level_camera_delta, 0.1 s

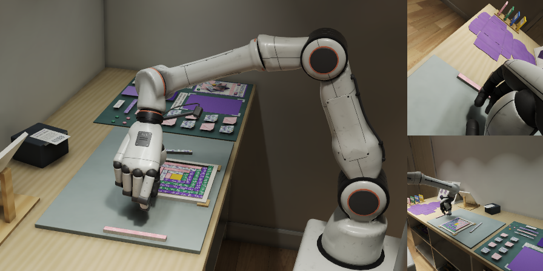R -90 733 1138, 2 100 1, -18 1 -98, 14, tips 24 42 154, 25 92 157, 9 61 105, -14 57 94, -30 55 84. Base. Camera 782, 2 43 90, 100 -6 0

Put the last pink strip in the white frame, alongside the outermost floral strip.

R485509447499500501501t500500500i499499501m500500499r500500500l500501500 B500500500
